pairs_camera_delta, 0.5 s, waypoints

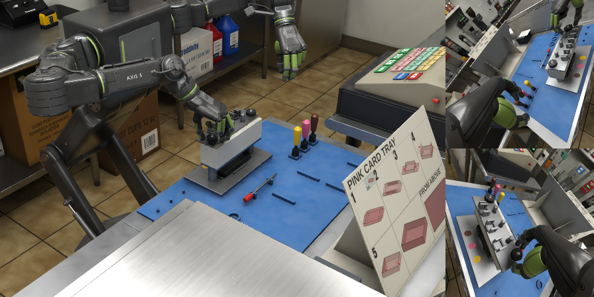R -27 -32 1409, 0 84 55, 100 3 -4, 37, tips 15 21 124, 24 73 125, 6 73 125, -10 40 66, -21 39 59. L 184 -226 1607, -1 84 54, -29 -52 80, 37, tips 15 -21 124, 24 -72 126, 6 -73 126, -10 -40 66, -22 -39 60. Base. Camera 908, 0 -84 -55

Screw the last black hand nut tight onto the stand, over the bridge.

R: position x=+0 y=+0 z=+0 rotation rx=+0.0 ry=+0.1 rz=+0.0 grip=-14 thumb thumb_x=+0 thumb_y=+7 thumb_z=+0 index index_x=+0 index_y=-7 index_z=+0 middle middle_x=+0 middle_y=-9 middle_z=+0 ring ring_x=+0 ring_y=+0 ring_z=+0 little little_x=+0 little_y=+0 little_z=+0 | L: position x=+0 y=+0 z=+0 grip=+1 thumb thumb_x=+0 thumb_y=+0 thumb_z=+0 index index_x=+0 index_y=+0 index_z=+0 middle middle_x=+0 middle_y=+0 middle_z=+0 ring ring_x=+0 ring_y=+0 ring_z=-1 little little_x=+0 little_y=+0 little_z=+0
